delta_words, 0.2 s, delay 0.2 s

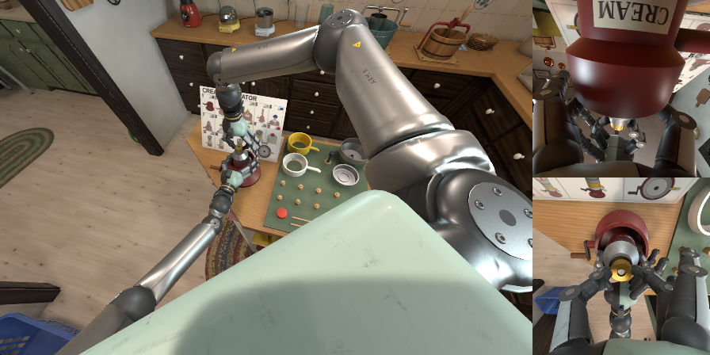R -112 547 500, 0 100 0, 99 0 -16, 24, tips 0 -22 144, 23 86 142, 0 20 146, -23 78 145. L -113 615 492, 25 0 97, -97 1 25, 62, tips 0 42 145, 23 -77 145, 0 -37 146, -23 -77 145. Base. Head -29 57. Camera 740, 0 84 54, 100 0 0

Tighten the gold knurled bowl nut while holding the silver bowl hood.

R left 1 away 1 cw 50 close 15t500522490i500501500m500467483r500500500 L left 1 down 2 tipaway 0 close 15t500474494i500499500m500539487r500499500 B500500500
